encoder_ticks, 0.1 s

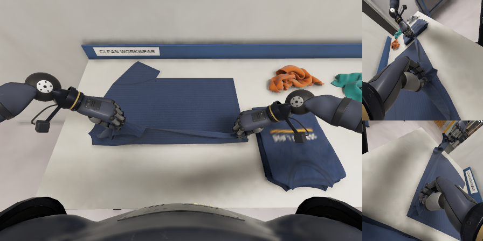R joints 63 69 -95 109 108 -44 -69, 387 -240 883, 0 0 -100, 0 100 0, 0, tips 15 49 120, 21 59 125, 4 56 124, -12 52 122, -28 54 109. L joints 51 73 -71 115 109 -55 -64, 387 236 955, 0 -5 -100, 1 100 -5, 2, tips 16 -44 122, 21 -60 124, 4 -60 124, -13 -58 121, -28 -59 109. Torso joints 776. Base. Head 0 60. Camera 117 0 1471, 50 0 -87, 0 -100 0
2770,2836,964,3286,3280,1546,1266,0,15,49,120,21,59,125,4,56,124,-12,52,122,-28,54,109,2634,2883,1245,3354,3287,1417,1322,2,16,-44,122,21,-60,124,4,-60,124,-13,-58,121,-28,-59,109,776,0,0,2048,2048,2733

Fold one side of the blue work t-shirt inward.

2771,2830,966,3277,3287,1538,1264,0,21,75,103,20,37,115,5,47,120,-12,53,122,-27,54,109,2635,2875,1246,3343,3287,1413,1320,0,17,-55,116,20,-51,121,4,-56,123,-13,-58,122,-28,-60,109,776,0,0,2048,2047,2733
